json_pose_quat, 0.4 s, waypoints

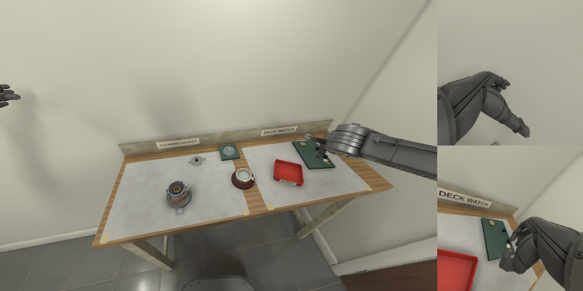R 499 -389 128, 18 -6 -98, 75 -64 18, 12, tips 15 22 90, 14 56 91, 6 37 62, -8 34 55, -18 33 50. L 500 501 367, 79 -58 -22, -58 -81 3, 81, tips 13 10 103, 18 -89 104, 3 -90 105, -11 -90 102, -24 -88 86. Base. Camera 134 -2 520, 72 -2 -69, -3 -100 0
{"right": {"position": [0.499, -0.389, 0.128], "rotation": [0.066, 0.902, 0.420, 0.068], "gripper": 0.012, "thumb": [0.015, 0.022, 0.090], "index": [0.014, 0.056, 0.091], "middle": [0.006, 0.037, 0.062], "ring": [-0.008, 0.034, 0.055], "little": [-0.018, 0.033, 0.050]}, "left": {"position": [0.500, 0.501, 0.367], "rotation": [0.204, 0.747, -0.230, 0.589], "gripper": 0.081, "thumb": [0.013, 0.010, 0.103], "index": [0.018, -0.089, 0.104], "middle": [0.003, -0.090, 0.105], "ring": [-0.011, -0.090, 0.102], "little": [-0.024, -0.088, 0.086]}, "base": [0.000, 0.000, 0.000]}

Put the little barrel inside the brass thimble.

{"right": {"position": [0.515, -0.522, 0.063], "rotation": [-0.002, 0.966, 0.259, 0.001], "gripper": 0.011, "ring": [-0.008, 0.035, 0.055], "little": [-0.018, 0.032, 0.050]}, "left": {"position": [0.500, 0.500, 0.367]}}
